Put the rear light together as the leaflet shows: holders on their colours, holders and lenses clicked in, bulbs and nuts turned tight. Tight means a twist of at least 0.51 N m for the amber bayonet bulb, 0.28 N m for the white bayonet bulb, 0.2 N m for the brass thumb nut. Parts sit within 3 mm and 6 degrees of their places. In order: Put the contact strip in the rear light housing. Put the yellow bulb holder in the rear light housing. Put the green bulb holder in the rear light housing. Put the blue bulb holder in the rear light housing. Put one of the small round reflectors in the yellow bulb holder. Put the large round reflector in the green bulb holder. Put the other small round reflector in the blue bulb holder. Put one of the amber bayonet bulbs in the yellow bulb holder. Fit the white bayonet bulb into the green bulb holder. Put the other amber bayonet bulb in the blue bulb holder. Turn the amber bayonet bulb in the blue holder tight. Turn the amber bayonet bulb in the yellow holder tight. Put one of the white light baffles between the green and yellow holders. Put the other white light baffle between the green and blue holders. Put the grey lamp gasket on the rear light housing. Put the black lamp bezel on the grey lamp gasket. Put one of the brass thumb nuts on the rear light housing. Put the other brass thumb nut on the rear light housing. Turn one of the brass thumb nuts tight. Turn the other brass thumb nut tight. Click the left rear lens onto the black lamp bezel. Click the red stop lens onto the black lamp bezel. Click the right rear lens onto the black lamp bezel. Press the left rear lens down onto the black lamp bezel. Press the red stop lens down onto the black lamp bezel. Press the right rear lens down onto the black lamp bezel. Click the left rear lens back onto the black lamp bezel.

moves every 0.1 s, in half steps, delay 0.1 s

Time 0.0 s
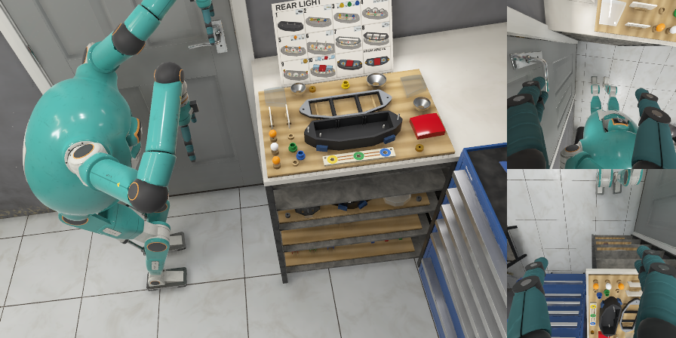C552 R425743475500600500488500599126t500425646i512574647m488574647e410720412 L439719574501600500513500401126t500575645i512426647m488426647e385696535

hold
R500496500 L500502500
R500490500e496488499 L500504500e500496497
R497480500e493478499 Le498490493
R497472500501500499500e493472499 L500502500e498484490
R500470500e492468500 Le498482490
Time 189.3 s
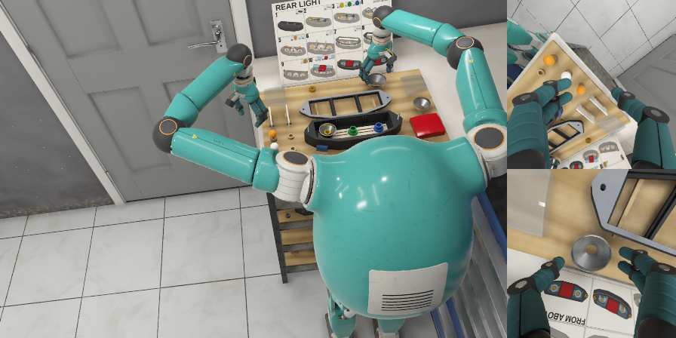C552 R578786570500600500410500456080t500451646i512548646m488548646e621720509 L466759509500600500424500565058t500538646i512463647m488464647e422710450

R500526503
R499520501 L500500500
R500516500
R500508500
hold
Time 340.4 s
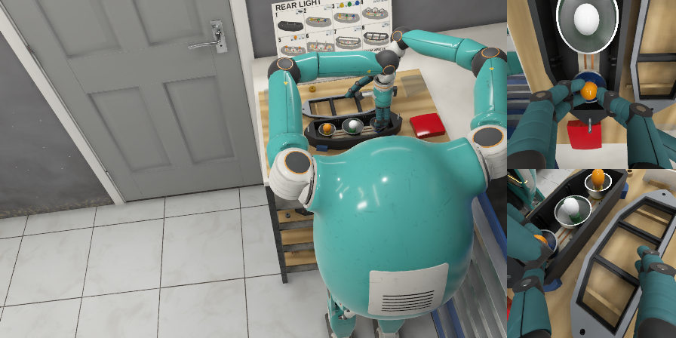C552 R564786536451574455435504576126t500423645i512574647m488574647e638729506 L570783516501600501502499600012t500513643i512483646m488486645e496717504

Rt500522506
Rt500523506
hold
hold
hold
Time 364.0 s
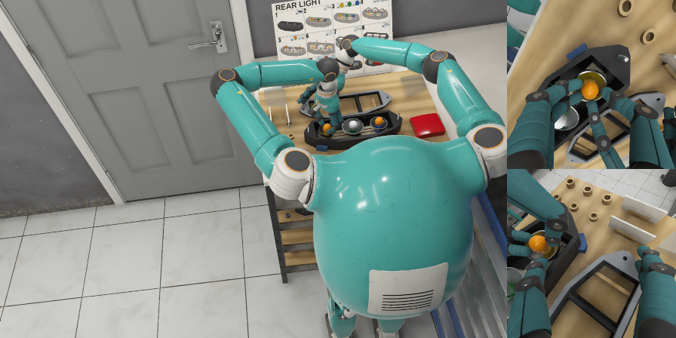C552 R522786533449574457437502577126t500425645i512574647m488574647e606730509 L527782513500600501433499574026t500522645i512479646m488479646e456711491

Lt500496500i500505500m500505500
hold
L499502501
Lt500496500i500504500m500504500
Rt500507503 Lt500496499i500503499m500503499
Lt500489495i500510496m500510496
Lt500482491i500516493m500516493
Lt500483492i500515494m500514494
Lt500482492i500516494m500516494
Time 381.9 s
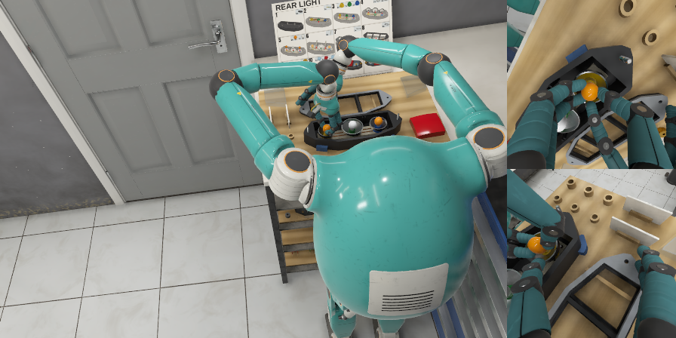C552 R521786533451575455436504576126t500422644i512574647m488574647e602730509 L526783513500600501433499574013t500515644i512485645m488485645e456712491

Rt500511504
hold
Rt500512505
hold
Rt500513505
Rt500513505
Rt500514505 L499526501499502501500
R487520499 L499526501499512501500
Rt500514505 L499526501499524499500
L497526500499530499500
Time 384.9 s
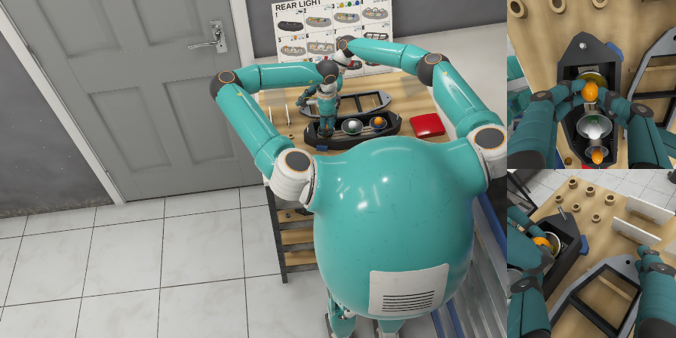C552 R521786532452575454435505576126t500422644i512574647m488574647e601730509 L527783513500600501509499600013t500515644i512484645m488486645e456713491

R482520505t500532507
hold
hold
Rt500530507
L499526499
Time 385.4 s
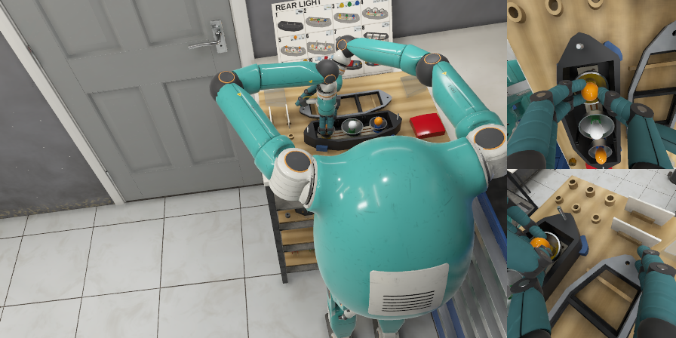C552 R521786532452575454435505576126t500426646i512574647m488574647e601730509 L527783513501600501512499599013t500515644i512485645m488486645e456713491

hold
R485520505t500528507
Rt500527507
hold
R485520505 Lt500477489i500519493m500518493
R487516505t500526507 L499520499t500492497i500507498m500506498
R492510503t500525506 L499512499t500501500i500499500m500499500
R493506502 L499506501t500502500i500498500m500498500
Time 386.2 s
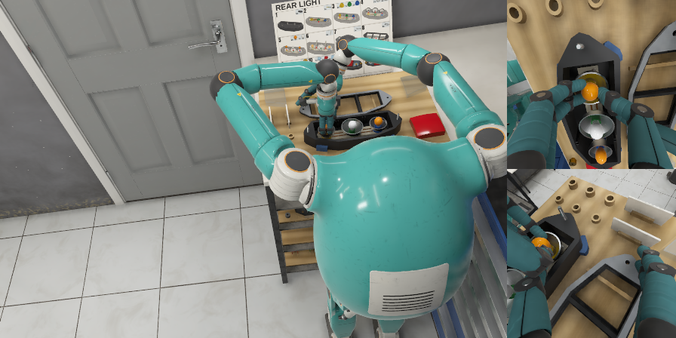C552 R521786532452575454435505576126t500428647i512574647m488574647e601730509 L527783513500600501512499599014t500516644i512485645m488485645e456713491

R494500503t500522505 L499502501i500497500m500498500
R496496504t500520505 L500500500t500501500
R497490506t500517504 Lt500501500
R500486511t500514503 Li500498501m500499500
R503484514t500512503 L503504500500498500500
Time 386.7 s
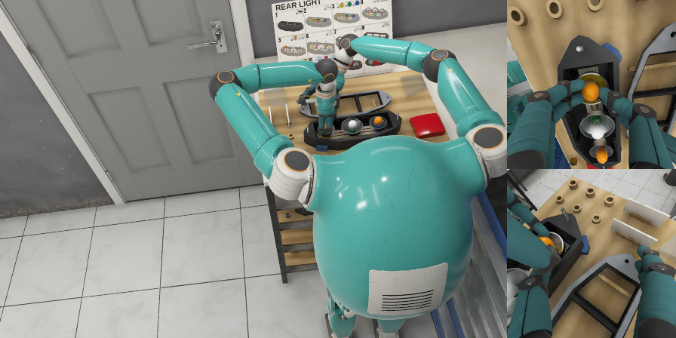C552 R522784532451575457436502576124t500433649i512574647m488574647e606729510 L526782513500600501513499599019t500518644i512483645m488483645e455713491

R505488513t500510502 L503506500500480500500
Rt500508502 L501510499497460500500
Rt500506501 L501510499497442500500i500498501
Rt500503500 L499510499499430501500t500499500i500497501m500501500e504494501
Rt500502500 L499510499499426501500t500499500
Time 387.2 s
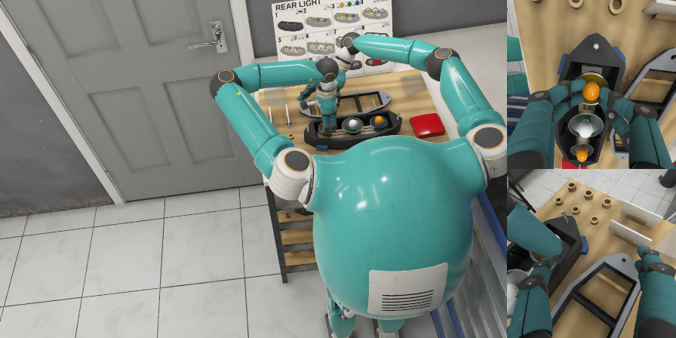C552 R522783533449575458437500578124t500433649i512574647m488574647e608728510 L527782513501600501479499598018t500518644i512484645m488483645e456712491

Rt500501500 L497510497499426501500i500496501
Rt500500499 L497508497499434501500i500497501
Rt500498499 L499508499499446501500
Rt500498499 L499508499499470501500
Rt500497499 Li500496502
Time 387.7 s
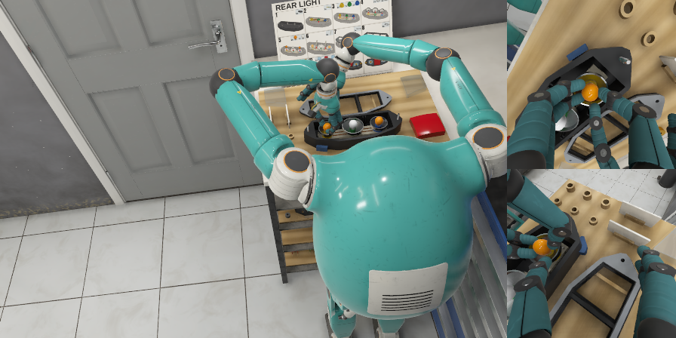C552 R522783533448575459437500578126t500430647i512574647m488574647e608728510 L527782513500600501429499571017t500517643i512483645m488483645e456711491

Rt500497498 Lt500501501
Rt500496498 L500508500499498499500m500501500
Rt500495498 Li500495501
Rt500495498 Lt500502501
Lt500503501m500502500
Rt500495498
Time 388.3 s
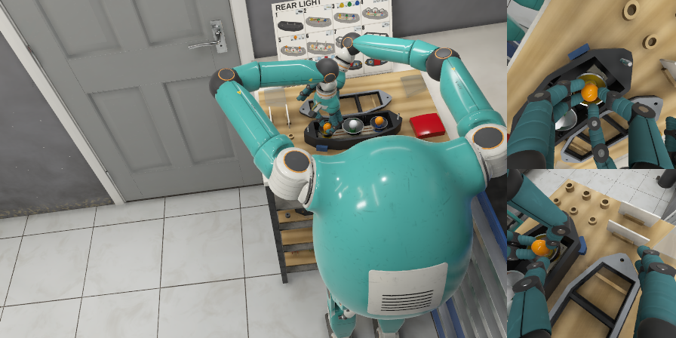C552 R522783533448575459438499578126t500428646i512574647m488574647e608728510 L527782513500600501428499570017t500516643i512482645m488482645e456711491

hold
R504496504t500494497 Lt500504502m500502500
R500498503
R499498501t500494497
R499496499 Lt500504501m500502499
R500492497
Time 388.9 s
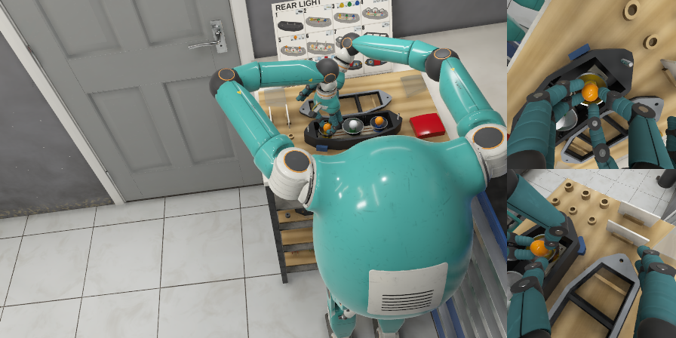C552 R521783533448575459438499578126t500426645i512574647m488574647e608728510 L527782513500600501428499570018t500517644i512481645m488483646e456711491

R501490499
R503488503t500497499 Lt500504501
R506486505
R510488510t500497499
R512490514t500497499 Li500497502
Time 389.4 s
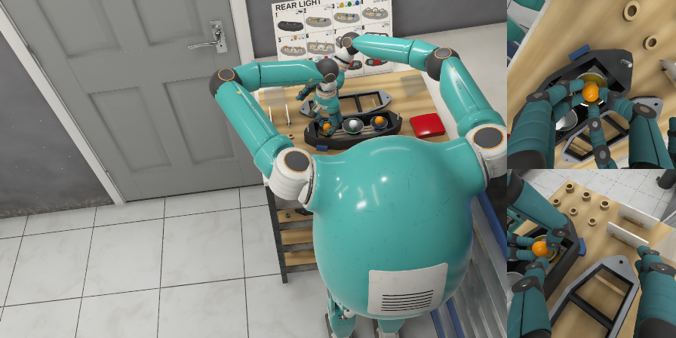C552 R521782533448575460437498578126t500426646i512574647m488574647e608727510 L527782513500600501428499569018t500518643i512482645m488484645e456711491

R512492514
R512492511
Rt500499500 Lt500500501i500501499m500500501
Rt500501501 Lt500499500
hold
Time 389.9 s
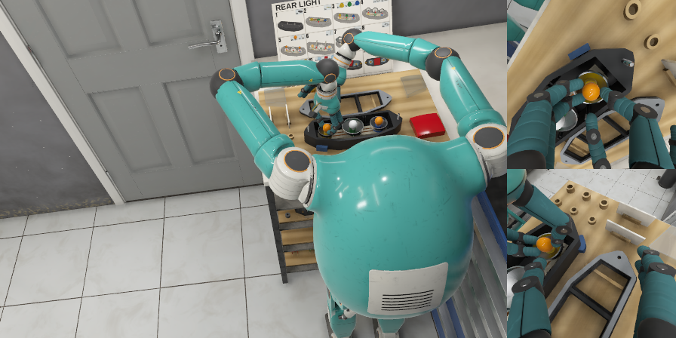C552 R523781535449575458437500578126t500423645i512574647m488574647e608727510 L527783513500600501428500569021t500520645i512481646m488484645e456711491

Li500501500
Rt500501500 Lt500499499m500500499
Lt500498499i500501500
hold
hold
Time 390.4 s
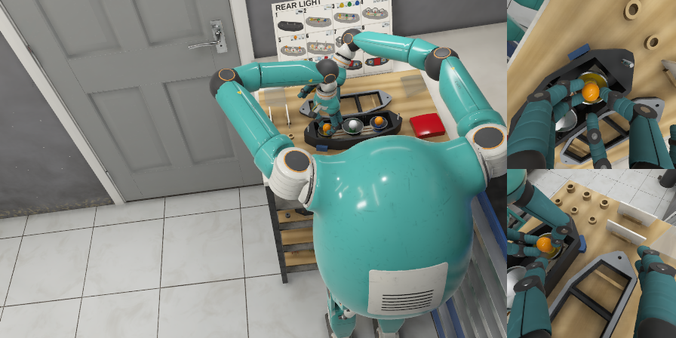C552 R523781535449575458437501578126t500425646i512574647m488574647e607727510 L527783513500600501428500569020t500519644i512482646m488483645e456711491

hold
R500502497 Lt500498500
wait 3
L500498500t500498499m500501500
L500496500
hold
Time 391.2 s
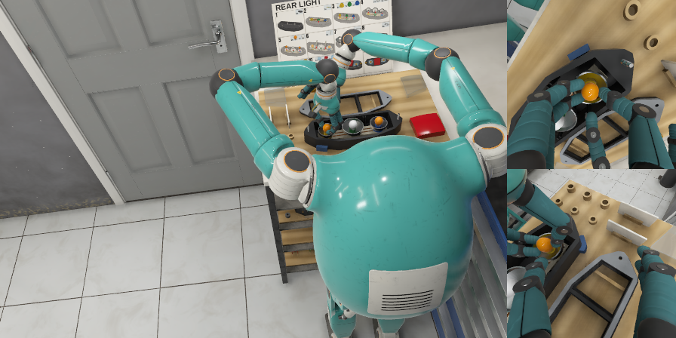C552 R523781534449575458437501578126t500425646i512574647m488574647e607727510 L527783513500600501428500569019t500518644i512482646m488482645e456711491

hold
Lm500502500
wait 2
Lt500498499
Lt500503501i500502501m500498501
Lt500504502i500503501
Lm500498501
Lt500496499i500503499m500504499
Lt500482493i500512495m500514495
Lt500473486i500520490m500521491
Lt500480491i500515493m500515494
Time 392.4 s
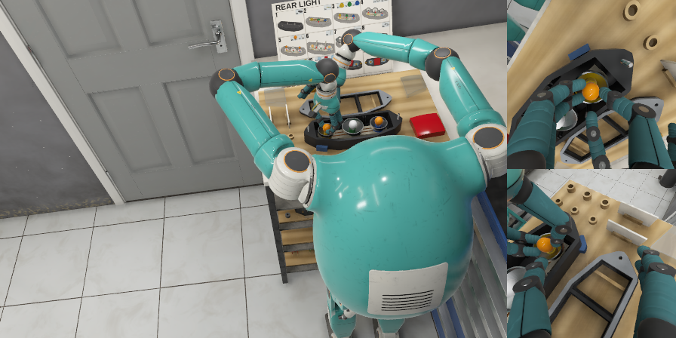C552 R523781534449575458437501578126t500425646i512574647m488574647e607727510 L527782513500600501428500569016t500517644i512485646m488484645e456711491

Lt500483493i500514495m500514495
hold
Li500514495
Lt500482492
Lt500479490i500516493m500517493
R500504500 L500502500t500477488i500518492m500519492
R499508499 L500504500t500476488i500519492
R497510497 L500506500t500475487i500520491m500521491
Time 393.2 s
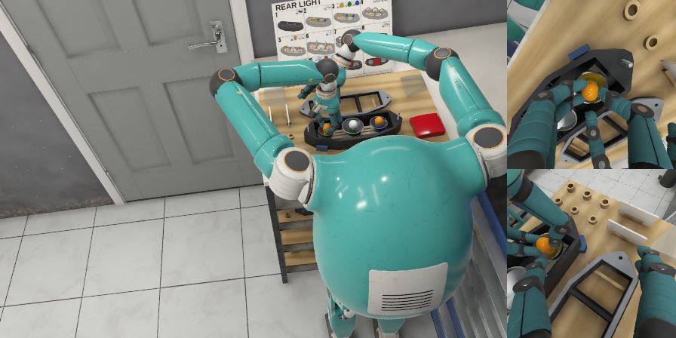C552 R523782534449575458437501578126t500425646i512574647m488574647e607727510 L527783513500600501428500569013t500516644i512486646m488485645e456711491

R497510497 L500510500t500472485i500523490m500523490
R500508497 L500512500t500471484i500524489m500524489
R500508497 L500514500
L500516500
R499502501 L497518500
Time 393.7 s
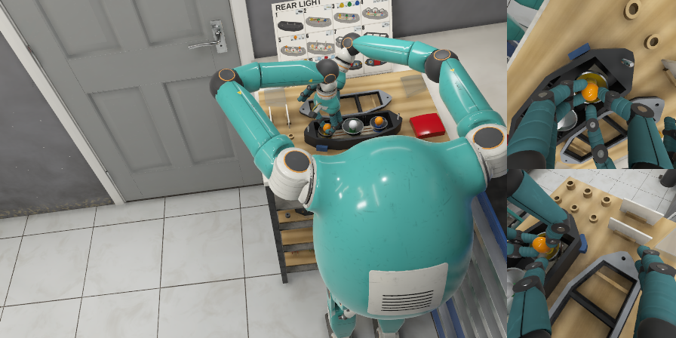C552 R522784533449575458437501578126t500425646i512574647m488574647e607729510 L527783513500600501428499569013t500515644i512486645m488485645e456711491

hold
L500518500
hold
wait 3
R502496504
hold
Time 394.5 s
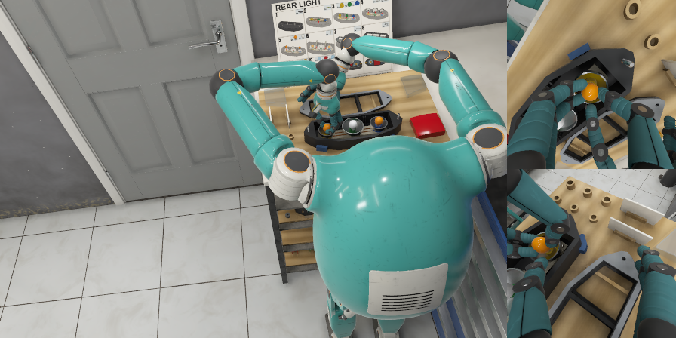C552 R522784533449575458437501578126t500425646i512574647m488574647e607729510 L527783513500600501428499569013t500515644i512486645m488485645e456711491

hold
R500500503
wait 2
R499504501 L499520501
R496508502
R496510502500502500500 L499522499
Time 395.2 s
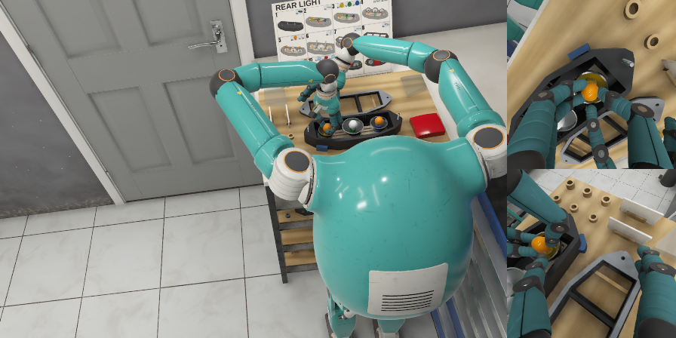C552 R522784534449575458437500578126t500425646i512574647m488574647e607729510 L527783513500600501428499569013t500515644i512486645m488485645e456711491

R497508500 L499524499
R497510500 L500526500
R494512500
R493512499
R493514499e499500501 L497526500
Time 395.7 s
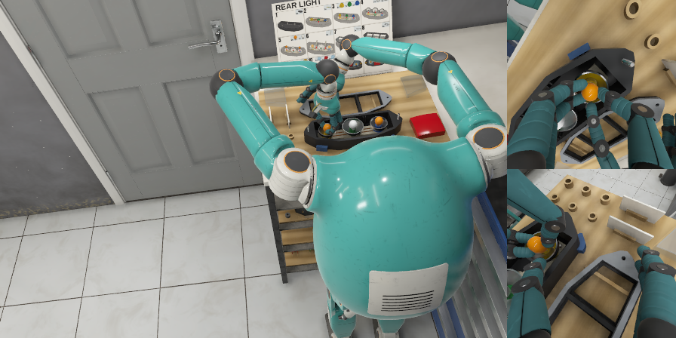C552 R522786534449575458437501578126t500423645i512574647m488574647e606730509 L527783513500600502428499569013t500515643i512486645m488485645e456712491

R491516497
R491518495t500505502
R491520495
R490522493t500507503
Rt500508504
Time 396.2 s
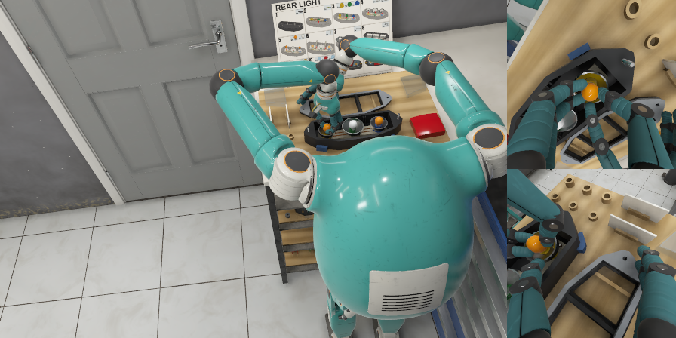C552 R521787534450575456437503577126t500421643i512574647m488574647e604730509 L527783513500600501428499569013t500515643i512486645m488485645e456712491

Rt500509504
Rt500510504
Rt500510504
Rt500511505
hold
Rt500512505
hold
Rt500512505
Rt500513505
hold
L499526501499502501500
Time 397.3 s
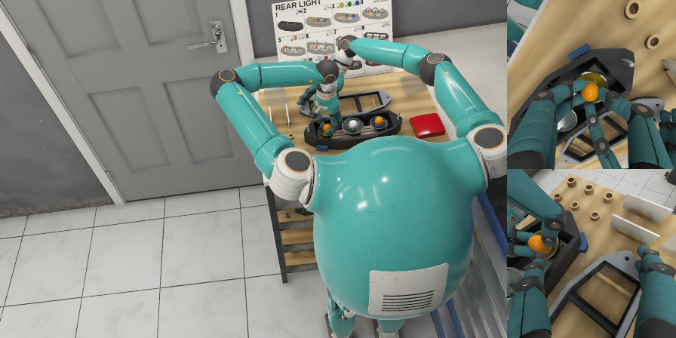C552 R522787533451575455436504577126t500423645i512574647m488574647e603731509 L527783513500600501428499569013t500515643i512486645m488485645e456712491

R486520498t500514505 L499526501499512501500
L499526501500526500500
R484520499 L499526501500532500500
R483520498t500515505 L499526501497534500500
R483520498t500516505 L500526500497534500500
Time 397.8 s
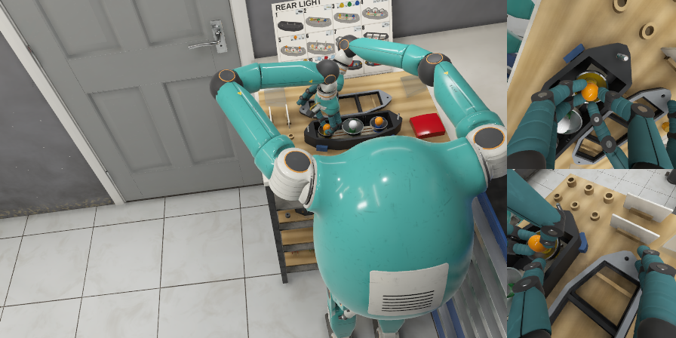C552 R522787533451575455436504576126t500422644i512574647m488574647e602731509 L527783513500600502441499581013t500515643i512486645m488486645e456712491

Rt500517505 L499526499500534500500e503508503
R484520499t500518506 L499526499500536500500e503506503
Rt500520507 L497526500497536500500
Rt500521507 L497526500497536500500
Rt500522508 L499526499499536499500
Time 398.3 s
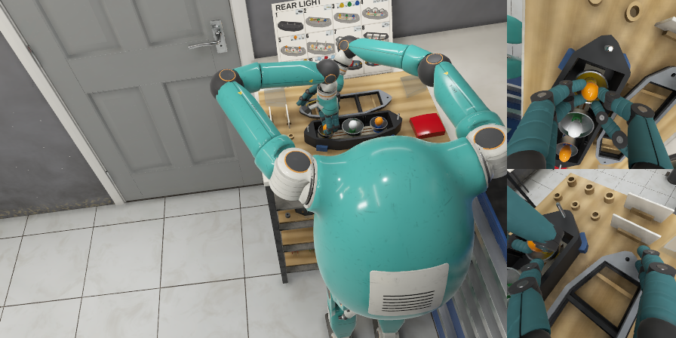C552 R522787533451575455435504576126t500420643i512574647m488575647e602731509 L527783513500600501468499595013t500515643i512485645m488487645e456712492

Rt500523508m500499500 L499526499500536500500
Rt500525508 L497526500500534500500
L497526500497522500500
Rt500526508 L497526500497510500500
Rt500527508m500499500
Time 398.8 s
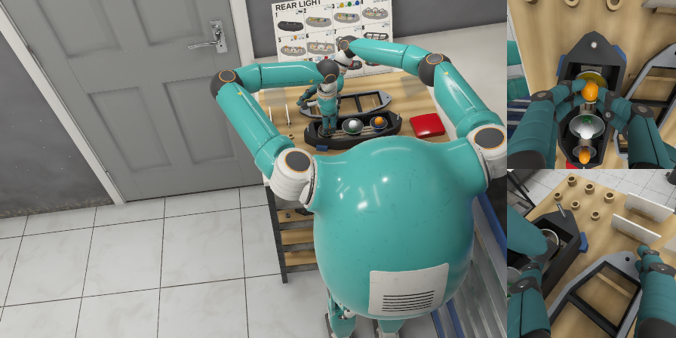C552 R522787533452575455435504576126t500421643i512574647m488574646e602731509 L527783513501600501491499600013t500515643i512485645m488487645e456712492

Rt500528508
Rt500528508 L497526500500506500500
R482518502t500529508 L497526500500514500500
Rt500529508 L497526500499522499500
Rt500530508 L497526500497526500500
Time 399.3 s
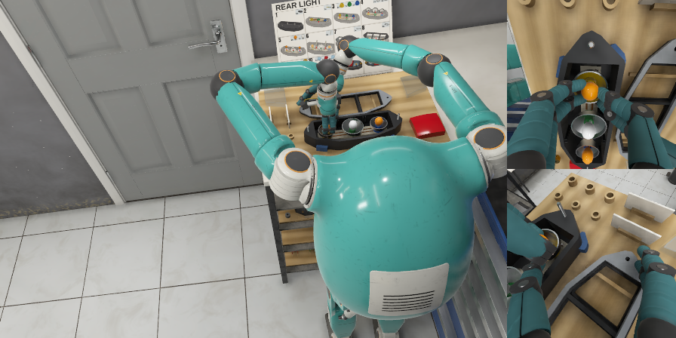C552 R522787533452575454435504576126t500422644i512574647m488574646e602731509 L527783513501600502496498600013t500515643i512485645m488487645e456713492

R480520501 L497526500499528501500
Rt500530508m500501500 L497526500500530500500
Rt500531508 L497526500499528499500
L497526500499518499500
Rt500532509
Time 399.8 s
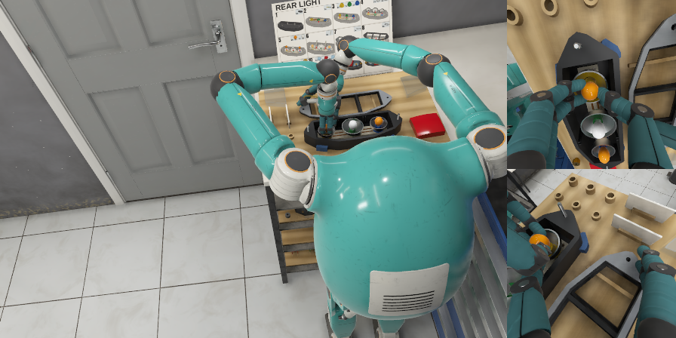C552 R522787533452575454435505576126t500422644i512574647m488575646e602731509 L527783513501600501518499598013t500515643i512484645m488487644e456713492

R480520503m500499501
hold
Rt500532508
hold
Rt500532507
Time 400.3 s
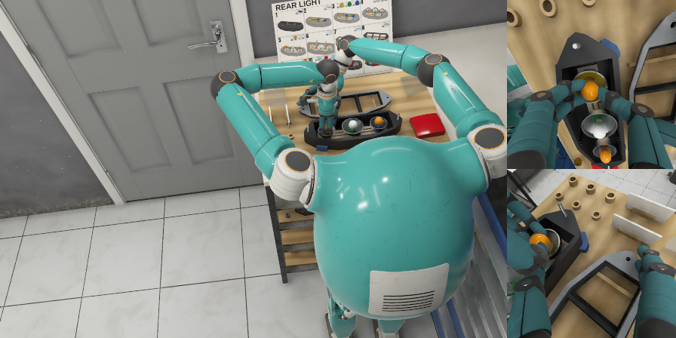C552 R522787533452575454435505575126t500424645i512574647m488574647e601731509 L527783513501600501519499598013t500515643i512484645m488487644e456713492

hold
Rt500533507m500499500
Rt500532507
hold
Rm500499500
hold
R482518502
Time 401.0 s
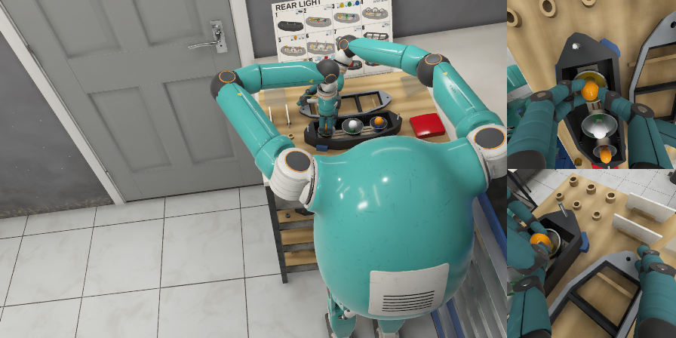C552 R522787533452575454434505575126t500424646i512574647m488574647e601731509 L527783513501600501519499598013t500515643i512484645m488487644e456713492

R484512502t500531507
R489506503 L497524500
R494502503t500529506m500501500 L500522500
R497494503t500524505 L500516500
R503484511t500517503 L501510501499504501500
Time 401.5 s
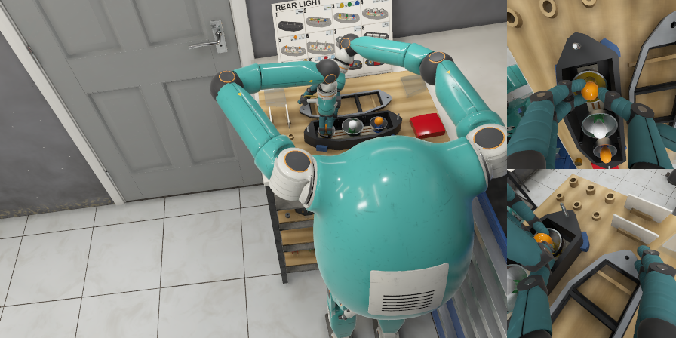C552 R523785533452575455435504576121t500436649i512574647m488574647e604730509 L527783513501600501519499598013t500515643i512484646m488487644e456713492

R506476517t500510502 L501506501
Rt500505500
R502498504t500489498
Rt500480495
Rt500480495 L500508500499500499500
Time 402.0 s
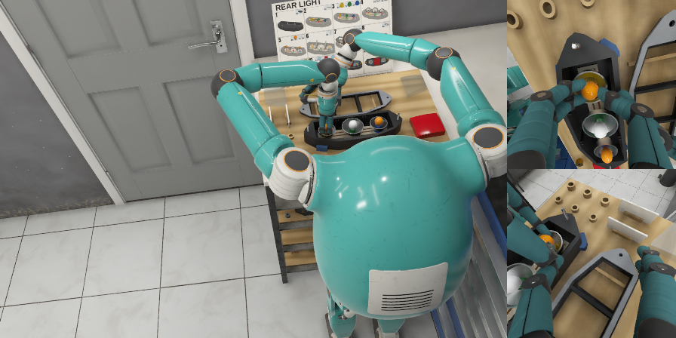C552 R524781535449575458437501578112t500445651i512574647m488575647e608727510 L527783513500600501520500598013t500515643i512484646m488487645e457713492

R500504500499500501500t500485495
Rt500490496
Rt500497498
hold
Rt500501501
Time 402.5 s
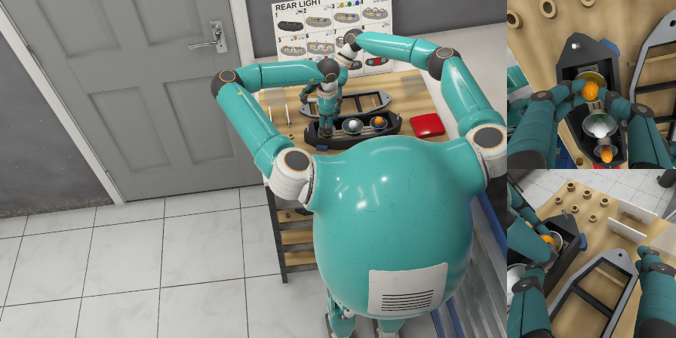C552 R524781535448575458437500578126t500424645i512574647m488575647e609727510 L527783513500600500520500598013t500515643i512484646m488487645e457713492

R500508500
R501510499
Rt500501500
R500504500
hold
hold
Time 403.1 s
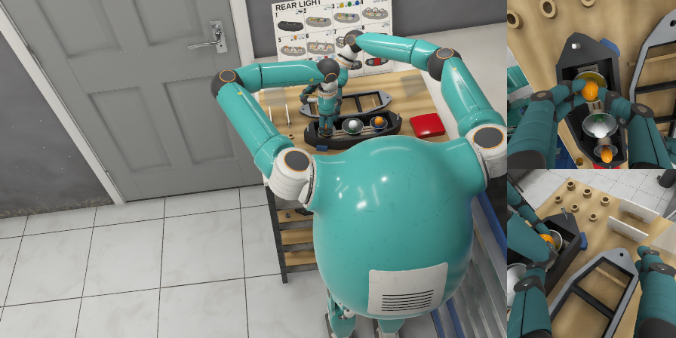C552 R524782535448575458438500578126t500425646i512574647m488575647e609728510 L527783513500600500520500598013t500515643i512484646m488487645e457713492

R517476511500498500500 L500506500t500479490i500518493m500516493
R537452519501494499500e513466501 L500504500t500494498i500506499m500505499
R561448514505482494500 Lt500501500i500499500m500499500
R581460502511466488500 Lt500502500i500498500m500498500
R592470490514454485500 Lt500503500i500497500m500497500
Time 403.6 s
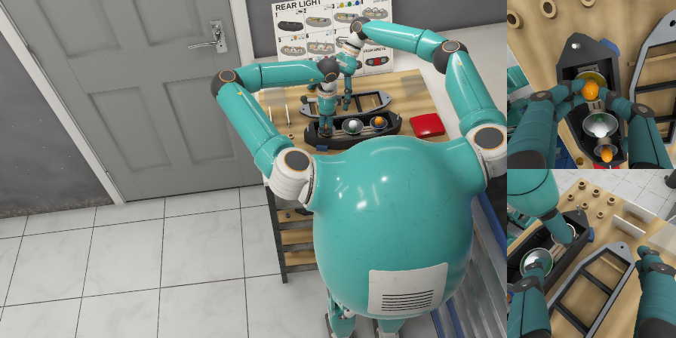C552 R534773537455578456430500572126t500425645i512574647m488574647e612722510 L527783513500600500520500598016t500517644i512483646m488485645e457713492

R598472483516448485500e535458495 Lt500503500i500497500m500497500
R601476480519446488500e548454493 L499502501m500497500
R601476480521446489500e555458488 L499498501i500498500
R603480478522444491500e560462485 L500482500i500498500
R603480478522440494500e567464481 L500466500t500499500i500499500
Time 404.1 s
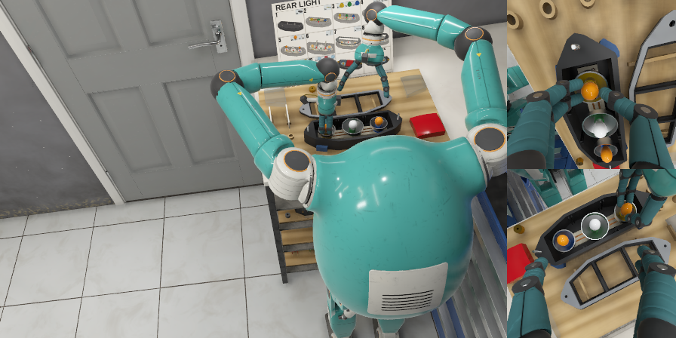C552 R562765532486589457405499530126t500425645i512574647m488574647e624711508 L527782513500600500520500598022t500520644i512480646m488482645e456713492

R604486477523434496500e574470476 L500462500t500501500i500499500m500498500
R601490477524428498500e580476470 L500464500t500503501i500498500m500497501
R598496477524422503500e584482463 L501476501m500496501
R594504476521418506500e588492459 Lt500503501
R591508476519418509500e592498449 L501500499
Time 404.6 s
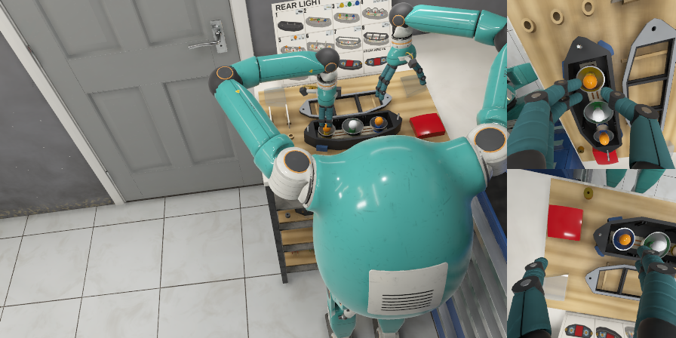C552 R591763526508597478407500464126t500425645i512574647m488574647e646703500 L527774513501600500520500598027t500522645i512478646m488478646e456708491

R588512476517418511500e594506440
R587504477516418515500e597504426
R586512479510422515500e591510421
R570506483509436514500
R552504488506452511500
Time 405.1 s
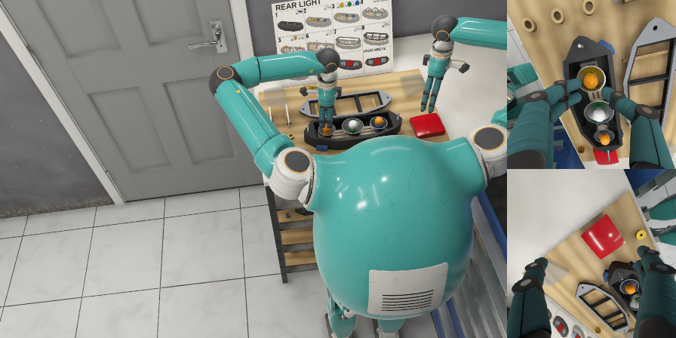C552 R614765520504600499457500410126t500425645i512574647m488574647e672704482 L527774513501600500520500598029t500523645i512477646m488478646e456709491

R525504493500474506500
R507502498 L499502501
hold
hold
R500500500
hold
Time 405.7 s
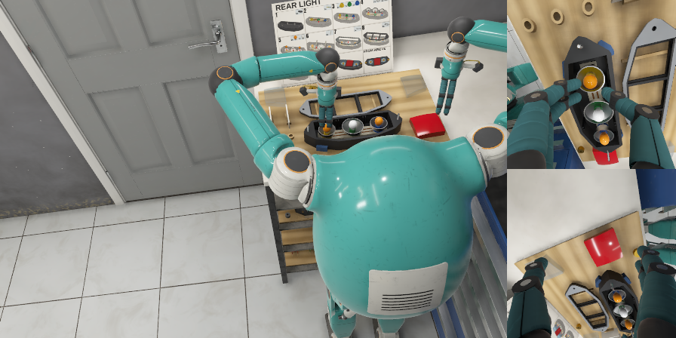C552 R619765519500600500472500404126t500425645i512574647m488574647e678705474 L527774513500600500520500598029t500523645i512477646m488478646e456708491

R500498500
R500496500
hold
hold
hold
L489502509500482500500t500499500i500501500
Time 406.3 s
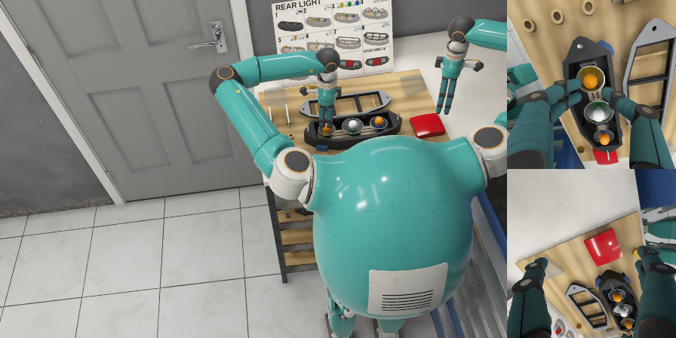C552 R619765519500600500472500404126t500425645i512574647m488574647e678705474 L527774513500600500520500598029t500523645i512477646m488478646e456708491

L476504516501460501500t500493498i500505499m500505499
L464508524500442503500t500498500i500502500m500503500
L456510530499428501500t500493498i500505499m500506499e477494484
L452510531500418500500t500484494i500513496m500513496
L452508534501416501500t500499500i500501500m500501500
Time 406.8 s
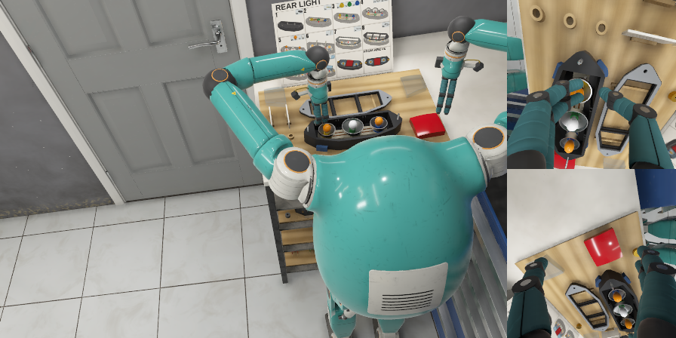C552 R619765519500600500472500404126t500425645i512574647m488574647e678705474 L519775519500600500471500596019t500518644i512481646m488482646e452708488

L452508534501418501500t500494499i500506499m500506499
L450510533501418501500t500510505i500494503m500493503
L450510533499416501500t500507503m500495502
L452508534499416501500
L452508534501418501500
